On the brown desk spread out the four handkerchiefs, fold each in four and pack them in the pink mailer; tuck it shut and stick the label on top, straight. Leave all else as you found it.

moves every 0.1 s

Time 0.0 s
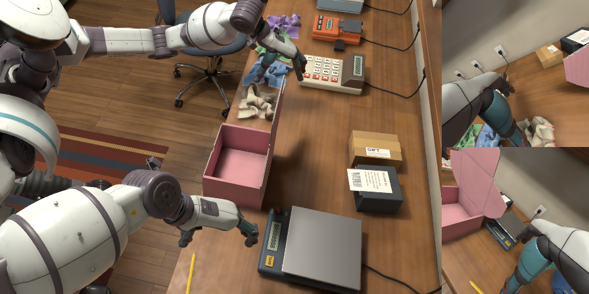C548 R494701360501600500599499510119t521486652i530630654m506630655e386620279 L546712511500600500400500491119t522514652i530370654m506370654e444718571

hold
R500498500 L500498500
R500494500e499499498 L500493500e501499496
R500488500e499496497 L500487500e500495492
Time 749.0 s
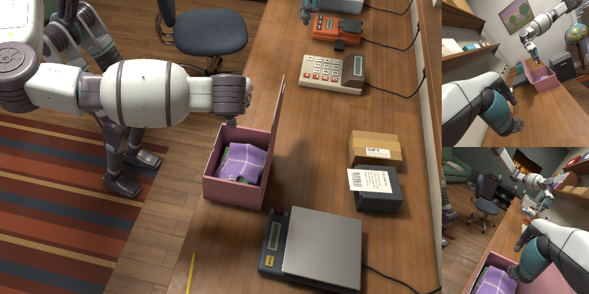C548 R508689448506598517533482593022t521529653i523587655m508555593e389635417 L566674543495596472506529596021t521471653i523413655m509446593e519652678

R485474499502495500500e490492497 L498477500498516499500
R485477499502496500500e490492497 L499480500499515499500
R487480500502496500500e491494498 L498484500499513499500
R491485500e494495499 L499486500499509499500
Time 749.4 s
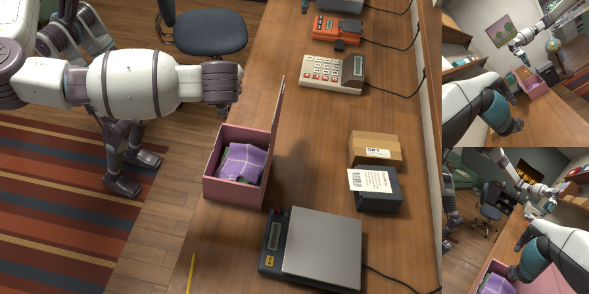C548 R502678448506598519527480594022t521529653i523587655m508555593e385631416 L565665543491595471528531591021t521471653i523413655m509446593e522650672

R494492500501498500500e496497499 L499494500500505500500
R497497500 L500498500
L501499500500501500500
hold
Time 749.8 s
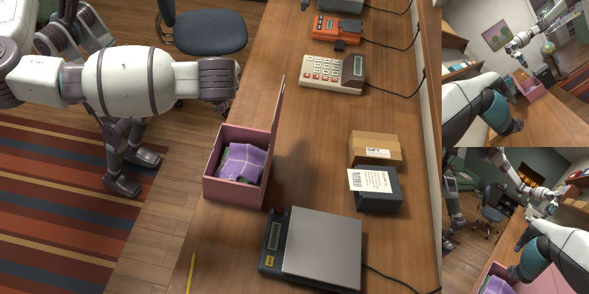C548 R500676448505598520525479594022t521529653i523587655m508555593e384631416 L565664543490595471532531589021t521471653i523413655m509446593e523650670

hold
hold
B500498500
B501495501
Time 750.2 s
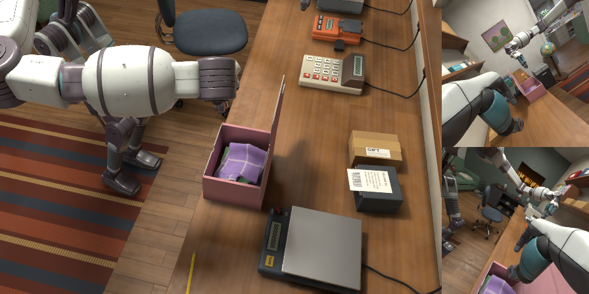C548 R500676448505598520525479594022t521529653i523587655m508555593e384631415 L565664543489595471532531589021t521471653i523413655m509446593e523650670

B501492502
B501488503
B502485503
B502481504
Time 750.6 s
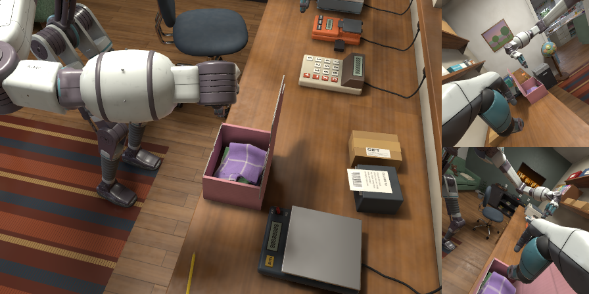C548 R499676444505598520524479595022t521529653i523587655m508555593e384631411 L564664539490595470532531590021t521471653i523413655m509446593e521650667

B503478504
B503475505
B503473505
B504470506
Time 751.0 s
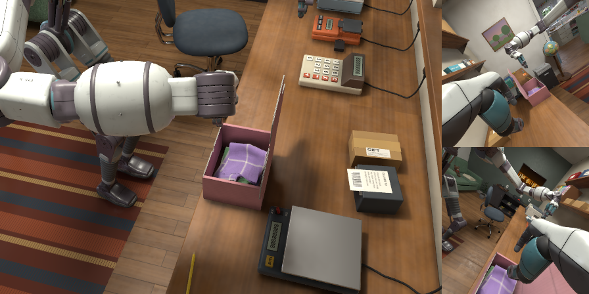C548 R498676435505598520523479595022t521529653i523587655m508555593e383631401 L561664531490595470530531590021t521471653i523413655m509446593e516650659

B504468507
B504466507
B504464507
B505463507
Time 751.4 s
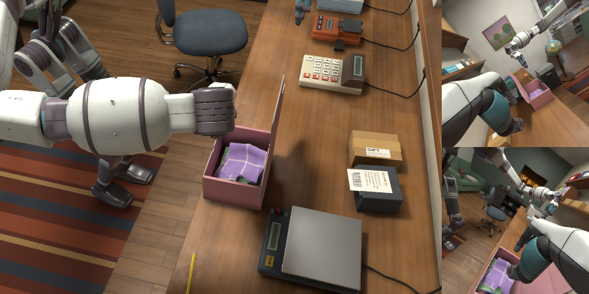C548 R496676424504598520521479595022t521529653i523587655m508555593e382631388 L557664521491595470528531591021t521471653i523413655m509446593e510650648

B505462508
R500500500 B505461508
B505460509
B505459508
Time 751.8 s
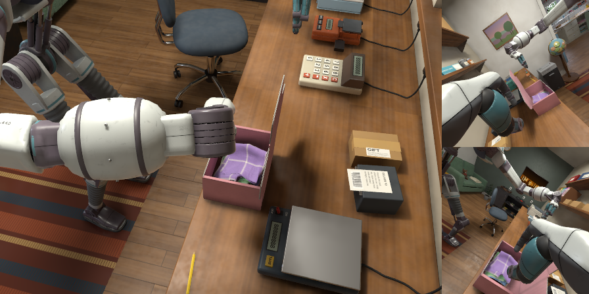C548 R495676411504598521519479596022t521529653i523587655m508555593e382631372 L554664510491595470526531591021t521471653i523413655m509446593e504650635

B505459508
B505460508
B505461508
B505462508
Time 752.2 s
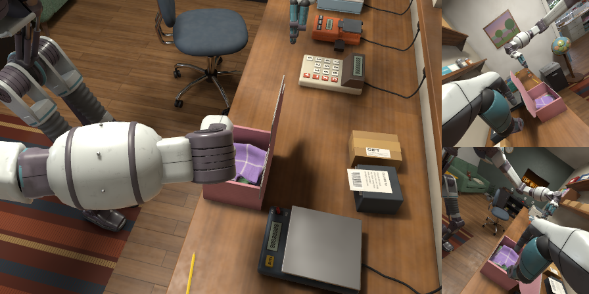C548 R494676397503598521517479596022t521529653i523587655m508555593e381631356 L550664497492595470524531592021t521471653i523413655m509446593e497650622

B505463508
B504465507
B504467506
B504469506
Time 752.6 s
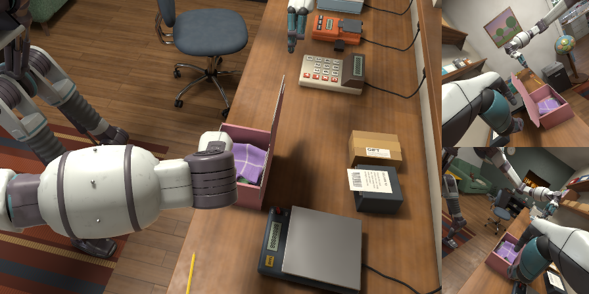C548 R493676386503598521515479597022t521529653i523587655m508555593e382631342 L547664487493595470522531592021t521471653i523413655m509446593e492650610

B504471506
B503473506
B503476505
B502480504
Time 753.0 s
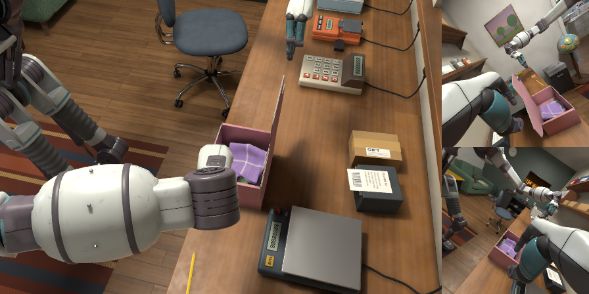C548 R493676377503598521513479597022t521529653i523587655m508555593e382631331 L545664479493595470521531593021t521471653i523413655m509446593e488650601

B502483503
B502486503
B501489503
B501493502
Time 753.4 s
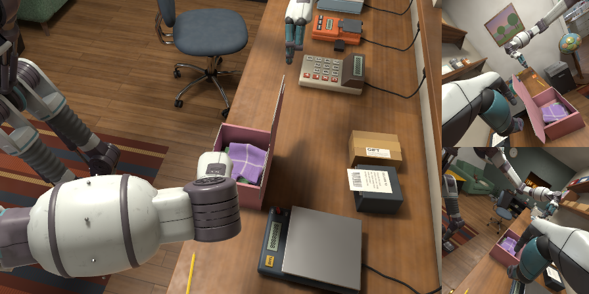C548 R493676373502598521512479597022t521529653i523587655m508555593e382631325 L544664475494595470520531593021t521471653i523413655m509446593e486650596

B501496501
L500500501
hold
hold
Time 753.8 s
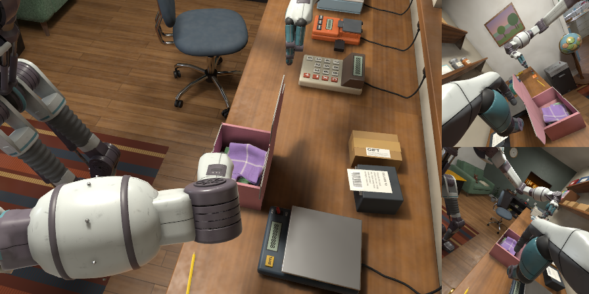C548 R493676372502598521512479597022t521529653i523587655m508555593e383631324 L545664475494595470520531593021t521471653i523413655m509446593e485650595

hold
hold
R502499501500499500500 L500500499500502500500t500501500
R506498504501497500500 L500500499500504500500
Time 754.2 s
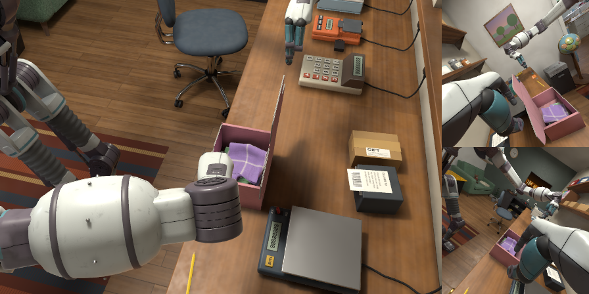C548 R493676373502598521511479597022t521529653i523587655m508555593e383631324 L544664475493595470522531593021t521471653i523413655m509446593e485650595

R511496508501495500500 L501500499500507500500
R515494510501493500500 L501501499500510500500
R519493513502490500500 L501503498500512500500
R521494514502489500500 L500503497500514500500
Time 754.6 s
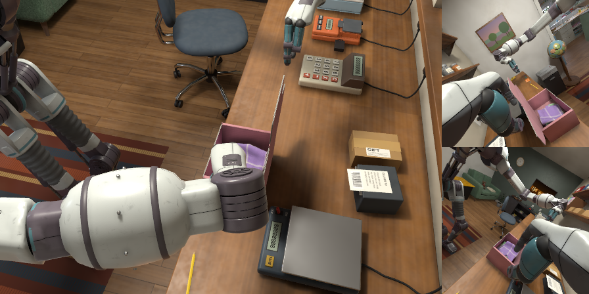C548 R500673377500597524499476597022t521529653i523587655m508555593e393632327 L544664474489595470535532588022t521472653i523413655m509446593e488650590

R522496515502489501500 L500504497501515500500
R522497515502489501500e538500518 L499504497501516500500
R521499515502489500500e537499519 L499504496501515500500
R521500515502489500500e536500521 L499505496501515500500
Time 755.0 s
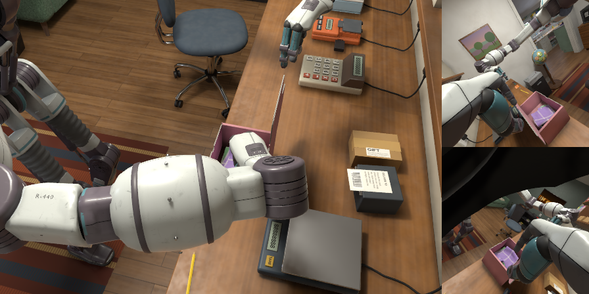C548 R509672384495596527484473595022t521529653i523587655m508555593e409632335 L544666473483595474554531578022t521472653i523413655m509446593e492650580

R521501515501488500500e536500523 L499507496501515500500
R520504515500488500500 L499512496502515499500
R520505515499488500500 L499516495502515499500
R519506515499488500500 L498518495502515499500
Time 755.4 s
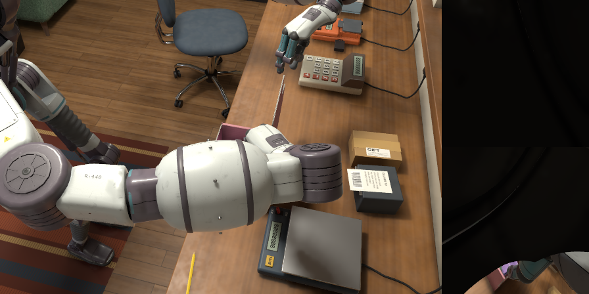C548 R517674390490596526467472590022t521529653i523587655m508555593e424633345 L543671472479596480570529565022t521472653i523413655m509446593e496650569

R517508513499489500500 L498519496502514499500e505498480
R515509511499491500500 L498517497501512499500
R510506508499494499500 L498511497501508499500
R506504505499496499500 L498508498501505499500
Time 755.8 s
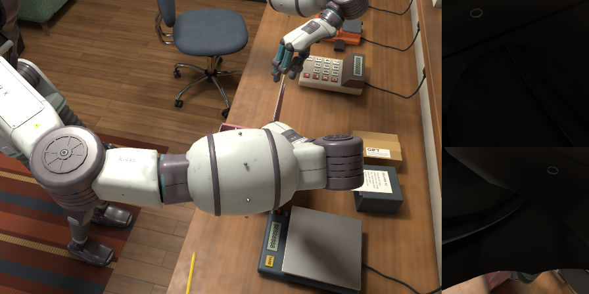C548 R523677394488596525457473586022t521529653i523587655m508555593e435633354 L542678471477596484580528554022t521472653i523413655m509446593e497650562

R502501502500498500500 L499503499
hold
hold
hold
R500501500 L500501500
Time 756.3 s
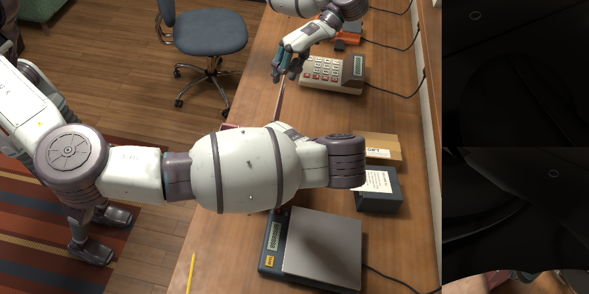C548 R523677394487596525456472585022t521529653i523587655m508555593e437633356 L542678470477596485581527553022t521472653i523413655m509446593e498650561

R500503500 L500503500
R500505500 L500505500
R500506500 L500506500
R500506499 L500505500
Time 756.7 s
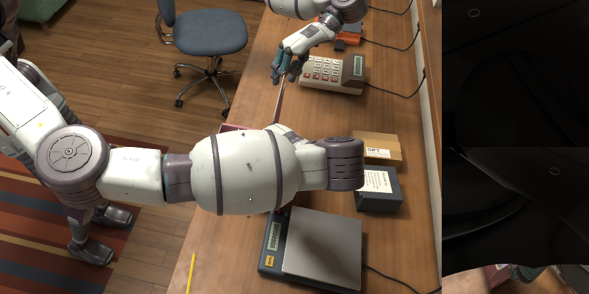C548 R523679394487596525456472585022t521529653i523587655m508555593e437634356 L542680470477596485580527553022t521472653i523413655m509446593e497651561

R500506499 L500505500
R501505500 L500505500
R501505501499500500500e500498500 L500506500
R500506500e500498500 L500506500
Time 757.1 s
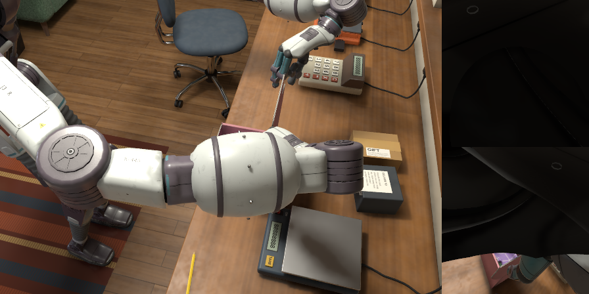C548 R523681394487596524456473586022t521529653i523587655m508555593e437635356 L542683470477596485580527553022t521472653i523413655m509446593e497652561

R500506500 L500506500
R500506500 L500505500
R500506500 L500507500
R500506500 L501507501
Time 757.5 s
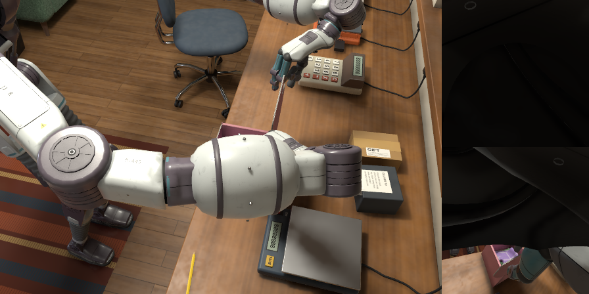C548 R523684394487596524456473586022t521529653i523587655m508555593e437635356 L542685470477596485581527553022t521472653i523413655m509446593e497653561

R500506500 L501506501
R500506500 L500506500
R500506500 L500506500
R500506500 L500505500
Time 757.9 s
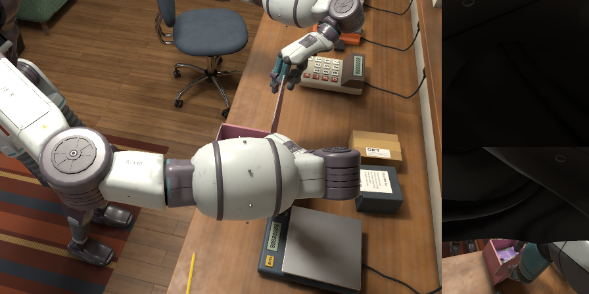C548 R523686394487596524456473586022t521529653i523587655m508555593e437637357 L542688471477596485580527553022t521472653i523413655m509446593e496654561

R500506500 L500505500
R500505500 L500506500500501500500
R500506500 L500506501
R500505500 L500504500
